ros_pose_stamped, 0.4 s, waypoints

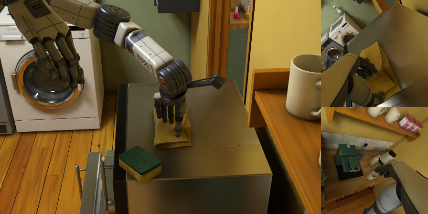R 436 43 327, 0 0 -100, 100 0 0, 96, tips 15 -12 123, 21 106 124, 4 106 125, -13 107 122, -28 104 102. L 459 360 50, 1 -1 -100, 72 -69 2, 46, tips 15 -18 124, 21 -78 125, 4 -80 125, -13 -80 122, -27 -81 109. Camera 1088 -380 700, -58 63 -52, 74 67 -2
right_pose: {position: {x: 0.4363, y: 0.0432, z: 0.3272}, orientation: {x: -0.708, y: -0.707, z: 0.000, w: 0.000}}
right_gripper: {position: 0.0960}
right_thumb: {thumb_x: 0.0149, thumb_y: -0.0120, thumb_z: 0.1231}
right_index: {index_x: 0.0211, index_y: 0.1056, index_z: 0.1242}
right_middle: {middle_x: 0.0039, middle_y: 0.1063, middle_z: 0.1253}
right_ring: {ring_x: -0.0126, ring_y: 0.1067, ring_z: 0.1216}
right_little: {little_x: -0.0282, little_y: 0.1043, little_z: 0.1022}
left_pose: {position: {x: 0.4593, y: 0.3596, z: 0.0500}, orientation: {x: 0.920, y: 0.392, z: 0.003, w: 0.009}}
left_gripper: {position: 0.0458}
left_thumb: {thumb_x: 0.0154, thumb_y: -0.0181, thumb_z: 0.1243}
left_index: {index_x: 0.0208, index_y: -0.0780, index_z: 0.1254}
left_middle: {middle_x: 0.0042, middle_y: -0.0800, middle_z: 0.1252}
left_ring: {ring_x: -0.0127, ring_y: -0.0797, ring_z: 0.1219}
left_little: {little_x: -0.0272, little_y: -0.0812, little_z: 0.1095}

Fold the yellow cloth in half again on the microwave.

right_pose: {position: {x: 0.4364, y: 0.0432, z: 0.3271}, orientation: {x: -0.708, y: -0.707, z: 0.000, w: 0.000}}
left_pose: {position: {x: 0.4665, y: 0.3462, z: 0.0463}, orientation: {x: 0.929, y: 0.370, z: 0.008, w: 0.019}}
left_gripper: {position: 0.0479}
left_thumb: {thumb_x: 0.0154, thumb_y: -0.0152, thumb_z: 0.1243}
left_index: {index_x: 0.0208, index_y: -0.0790, index_z: 0.1254}
left_middle: {middle_x: 0.0041, middle_y: -0.0773, middle_z: 0.1252}
left_ring: {ring_x: -0.0127, ring_y: -0.0790, ring_z: 0.1219}
left_little: {little_x: -0.0271, little_y: -0.0809, little_z: 0.1095}
